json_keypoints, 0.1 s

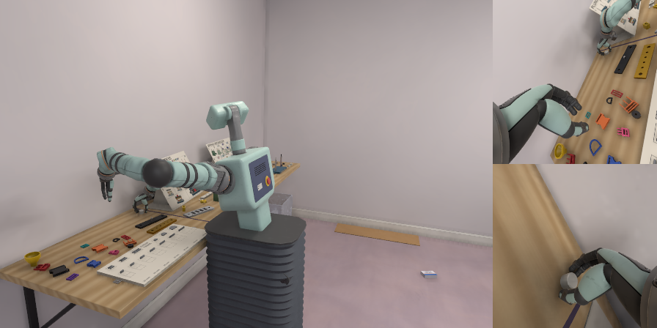R 673 -37 15, 3 -12 -99, 96 26 0, 34, tips 13 16 104, 20 63 105, 5 63 105. L 465 388 251, 0 0 -100, -88 48 0, 23, tips 12 -22 105, 20 -57 105, 6 -57 105. Base. Camera -544 1356 687, 38 -90 -22, -92 -39 1
{"right": {"points": [669.0, -22.8, 133.9, 646.7, -44.4, 14.9, 699.2, -30.1, 14.9], "thumb": [13.0, 16.0, 104.4], "index": [20.4, 63.3, 105.4], "middle": [5.0, 62.9, 105.0]}, "left": {"points": [464.6, 388.1, 371.2, 446.4, 398.1, 251.1, 483.9, 377.7, 251.3], "thumb": [12.1, -21.7, 104.8], "index": [19.7, -56.9, 104.9], "middle": [5.7, -57.1, 105.1]}, "base": [0.0, 0.0, 0.000]}

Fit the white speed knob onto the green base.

{"right": {"points": [669.0, -22.8, 134.0, 650.0, -43.5, 14.9, 695.9, -31.0, 14.9], "thumb": [13.0, 20.0, 104.4], "index": [20.4, 58.3, 105.4], "middle": [5.0, 58.9, 105.0]}, "left": {"points": [464.7, 388.2, 371.1, 446.5, 398.1, 251.0, 484.0, 377.8, 251.2], "thumb": [12.2, -21.5, 104.8], "middle": [5.7, -57.0, 105.1]}, "base": [0.0, 0.1, 0.000]}
